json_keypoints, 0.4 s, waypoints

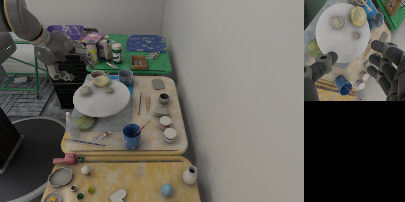R 449 7 857, 30 45 -84, 69 50 51, 63, tips 0 -46 175, 30 40 178, 0 40 178, -30 40 178. Camera 685 -603 1254, 7 73 -68, 100 -4 6
{"arm": {"points": [413.2, -46.9, 958.0, 420.3, -14.1, 835.5, 477.9, 27.9, 878.3], "thumb": [0.0, -46.0, 175.4], "index": [30.3, 40.4, 177.6], "middle": [0.0, 40.4, 177.6], "ring": [-30.3, 40.4, 177.6]}}

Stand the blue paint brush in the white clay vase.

{"arm": {"points": [405.8, -83.1, 929.2, 403.2, -90.1, 801.9, 446.3, -19.6, 826.4], "thumb": [0.0, -46.0, 176.4], "index": [30.3, 43.4, 177.6], "middle": [0.0, 43.4, 177.6], "ring": [-30.3, 43.4, 177.6]}}
